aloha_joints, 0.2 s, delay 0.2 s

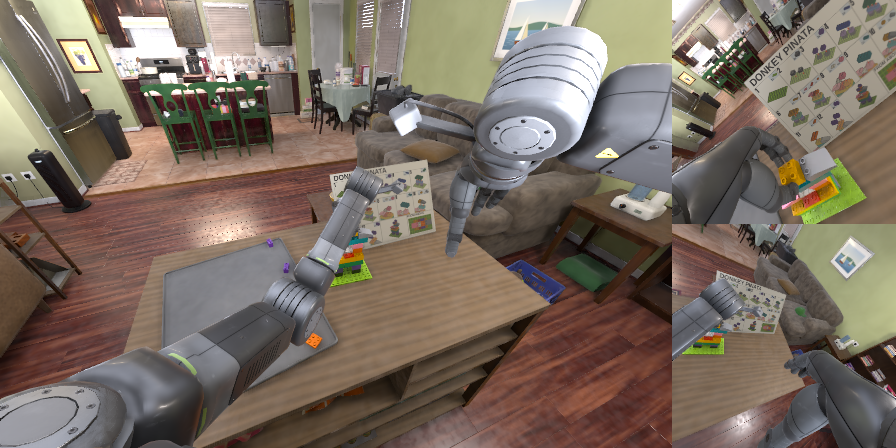R joints 115 18 -83 102 -101 96 -97, 437 6 427, 0 0 -100, 100 0 0, 96, tips 15 -12 123, 21 106 124, 4 106 125, -13 107 122, -28 104 102. L joints 55 2 -7 65 -19 -93 40, 650 262 196, -1 0 -100, -75 -66 1, 26, tips 15 -25 125, 24 -66 126, 6 -67 125, -10 -43 56, -22 -42 51. Torso joints 373. Base. Camera 74 38 660, 73 35 -59, 43 -90 0
[0.959, 0.031, -0.120, 1.140, -0.331, -1.623, 0.698, 0.28, 0.015, -0.025, 0.125, 0.024, -0.066, 0.126, 0.006, -0.067, 0.125, -0.010, -0.043, 0.056, -0.022, -0.042, 0.051, 1.999, 0.313, -1.442, 1.778, -1.764, 1.672, -1.700, 1.00, 0.015, -0.012, 0.123, 0.021, 0.106, 0.124, 0.004, 0.106, 0.125, -0.013, 0.107, 0.122, -0.028, 0.104, 0.102, 0.373, 0.000, 0.000, 0.000]

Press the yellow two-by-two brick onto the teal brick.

[0.950, 0.027, -0.122, 1.127, -0.335, -1.605, 0.709, 0.12, 0.018, -0.043, 0.120, 0.023, -0.056, 0.123, 0.006, -0.059, 0.122, -0.010, -0.044, 0.055, -0.021, -0.041, 0.051, 1.999, 0.313, -1.442, 1.778, -1.764, 1.672, -1.700, 1.00, 0.015, -0.012, 0.123, 0.021, 0.106, 0.124, 0.004, 0.106, 0.125, -0.013, 0.107, 0.122, -0.028, 0.104, 0.102, 0.373, 0.000, 0.000, 0.000]
